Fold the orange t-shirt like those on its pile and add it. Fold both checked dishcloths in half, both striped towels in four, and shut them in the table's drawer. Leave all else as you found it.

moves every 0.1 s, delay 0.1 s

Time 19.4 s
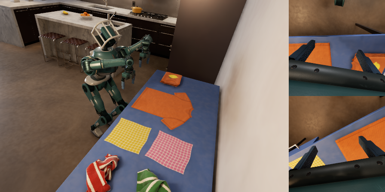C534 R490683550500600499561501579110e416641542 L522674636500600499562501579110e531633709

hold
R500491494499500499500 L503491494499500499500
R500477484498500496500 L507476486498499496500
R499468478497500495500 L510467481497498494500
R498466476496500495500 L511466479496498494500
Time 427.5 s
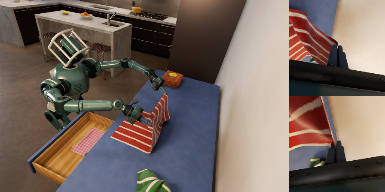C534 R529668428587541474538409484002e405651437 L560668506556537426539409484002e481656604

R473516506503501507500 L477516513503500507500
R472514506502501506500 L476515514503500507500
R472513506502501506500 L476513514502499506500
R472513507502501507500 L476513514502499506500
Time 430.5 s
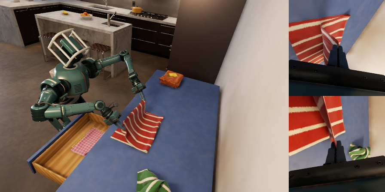C534 R492695443572567481562426474002e382654425 L524694520546561436562426474002e476650626

R513477494498501496500 L516476496499499495500
R514475493498501496500 L518474495499499495500
R515475493498500495500 L519474495498499495500
R516476493498500495500 L519475494498499495500
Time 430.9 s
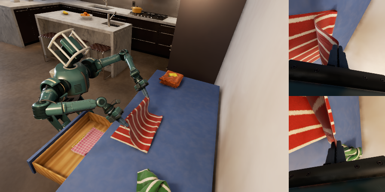C534 R497685440575562478558422476002e384652426 L530684518550556435557421476002e475647624

R517477493498501495500 L520477494498499494500
R518477492498501494500 L522477494498499493500
R518477492497500493500 L523477494498499493500e502495487
R520477491497500493500 L524477493497499493500
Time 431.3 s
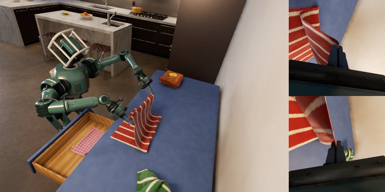C534 R505676438580556477551417479002e388650428 L538674514555550433550416479002e476646619

R521476491497500492500 L526477493497499492500
R522478490497500492500e512494508 L527479492498500492500
R523479490497500492500e513494509 L528480492497500492500
R523482490497501492500e514500508 L528484493497499492500
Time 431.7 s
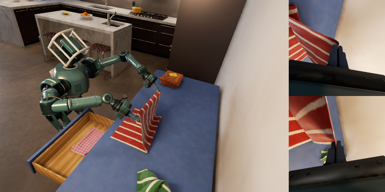C534 R514666434585545475542411483002e393648431 L549665510560541431541410483002e478646612

R524487489497501492500 L529489492497499492500
R525492488497500492500 L531494491498498492500
R527497487497500492500 L533498490498497492500
R529501486497501492500 L535502489498496492500
